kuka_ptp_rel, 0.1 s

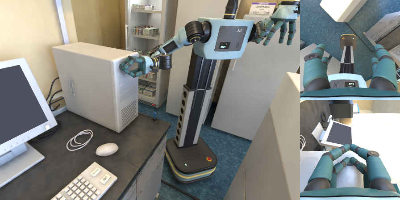R joints -48 29 47 133 -34 -68 78, 267 -664 378, 26 -97 0, 0 0 100, 0, tips 19 -6 131, 19 6 131, -19 6 130, -19 -7 131. L joints 130 6 -98 76 -51 97 -20, 411 -39 513, 0 0 -100, 0 -100 0, 112, tips 19 66 131, 19 -66 131, -19 -66 131, -19 66 131. Torso joints 867. Camera 949 -759 612, -82 27 -50, 28 96 5

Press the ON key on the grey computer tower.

R: PTP_REL {A1 1.53, A2 0.80, A3 -1.65, A4 -0.17, A5 -0.54, A6 -1.25, A7 -0.08}
R: SET_thumb({thumb_x 0.0, thumb_y -1.9, thumb_z 0.2})
R: SET_index({index_x 0.0, index_y 1.6, index_z -0.2})
L: PTP_REL {A1 -0.07, A2 0.02, A3 -0.04, A4 -0.09, A5 -0.03, A6 0.01, A7 -0.11}
